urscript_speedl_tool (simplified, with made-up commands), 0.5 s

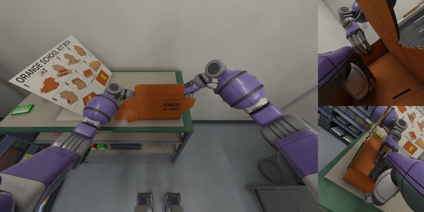R 120 436 358, -1 100 1, -100 -1 0, 32, tips 15 24 124, 21 71 125, 4 72 125, -12 72 122. L -36 485 371, 51 86 2, -86 51 -2, 0, tips 22 -44 81, 17 -51 125, 6 -44 75, -10 -40 66. Base. Head 0 52. Camera 1384, 0 79 62, 100 0 0

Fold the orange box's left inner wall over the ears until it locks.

right: speedl(in_tool([-0.006, 0.036, 0.029, 0.00, 0.00, 0.00]), a=5)
right: rq_move(184)
right: set_thumb([0.000, 0.000, 0.000])
right: set_index([0.000, 0.000, 0.001])
right: set_middle([0.001, -0.001, 0.001])
right: set_ring([0.000, -0.002, 0.000])
left: speedl(in_tool([0.000, 0.000, 0.000, 0.00, 0.00, 0.00]), a=5)
left: rq_move(255)
left: set_thumb([0.000, 0.000, 0.000])
left: set_index([0.000, 0.000, 0.000])
left: set_middle([0.000, 0.000, 0.000])
left: set_ring([0.000, 0.000, 0.000])
set_base([0.000, 0.000, 0.000])
set_head([0.00, 0.00])
